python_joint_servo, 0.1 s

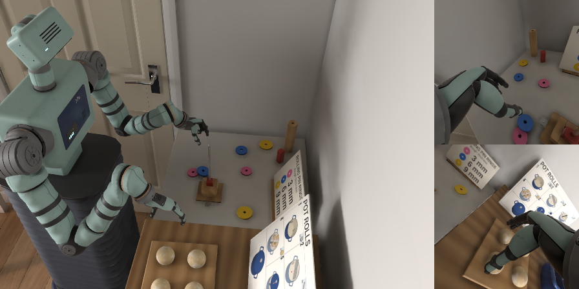R joints 22 15 -9 130 63 -141 76, 426 -191 242, 0 0 -100, 100 0 0, 81, tips 13 -10 103, 18 89 104, 3 90 105. L joints 14 6 -12 123 22 -132 132, 447 238 194, 39 -17 -90, -32 -95 3, 31, tips 13 -9 105, 13 -70 106, 5 -37 62. Torso joints 317. Base. Camera 712 -899 1262, -13 71 -69, 98 18 0
right.servo_j([0.388, 0.258, -0.156, 2.266, 1.094, -2.455, 1.329])
right.gripper.move(0.081)
right.move_thumb(0.013, -0.010, 0.103)
right.move_index(0.018, 0.089, 0.104)
right.move_middle(0.003, 0.090, 0.105)
left.servo_j([0.245, 0.112, -0.208, 2.145, 0.382, -2.312, 2.306])
left.gripper.move(0.031)
left.move_thumb(0.013, -0.009, 0.105)
left.move_index(0.013, -0.070, 0.106)
left.move_middle(0.005, -0.037, 0.062)
torso.move(0.317)
base.move(0.000, 0.000, 0.000)

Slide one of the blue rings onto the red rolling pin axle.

right.servo_j([0.387, 0.260, -0.157, 2.265, 1.091, -2.450, 1.327])
left.servo_j([0.212, 0.128, -0.238, 2.073, 0.360, -2.254, 2.344])
left.gripper.move(0.046)
left.move_thumb(0.013, 0.001, 0.105)
left.move_index(0.013, -0.079, 0.106)
